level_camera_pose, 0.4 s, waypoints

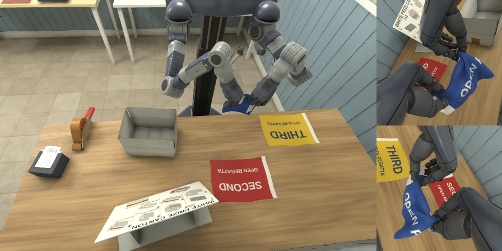R 209 619 541, -2 97 26, 69 20 -70, 0, tips 16 40 125, 22 53 127, 4 51 125, -12 47 121, -28 49 109. L 309 620 547, -2 97 26, 60 -20 77, 0, tips 16 -36 125, 21 -52 126, 4 -51 126, -13 -47 122, -28 -49 109. Base. Camera 1745, 3 84 54, 100 -3 0
R552655385498597526569520430000t500500500i500500500m500500500r500500500l500500500 L577655387498597526560480577000t500500500i500500500m500500500r500500500l500500500 B500500500

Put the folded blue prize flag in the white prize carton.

R553655385498597526569520430000t501518493i498489496m500495498r500501500 L578655387498597526560480577000t501483494i499511496m500505498l500499500 B501469495
